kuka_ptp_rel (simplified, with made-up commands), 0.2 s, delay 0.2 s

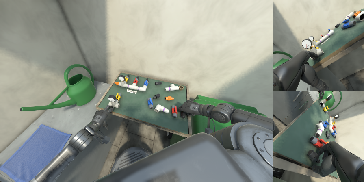R joints 92 123 -130 130 60 -20 -31, 224 -438 37, 24 -29 -93, 77 64 0, 20, tips 15 23 124, 15 71 125, 6 43 74, -10 40 66, -21 39 59. L joints 10 39 -50 122 0 -40 37, 376 51 18, 35 -24 -90, -74 52 -43, 96, tips 15 12 123, 23 -106 124, 6 -106 125, -10 -40 66, -22 -39 60. Torso joints 371. Base. Head -20 49. Camera 62 -29 600, 61 -23 -76, -35 -94 0

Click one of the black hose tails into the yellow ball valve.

R: GRIP(9.1)
R: SET_thumb({thumb_x 0.1, thumb_y 3.1, thumb_z 0.0})
R: SET_index({index_x 0.1, index_y -2.6, index_z 0.1})
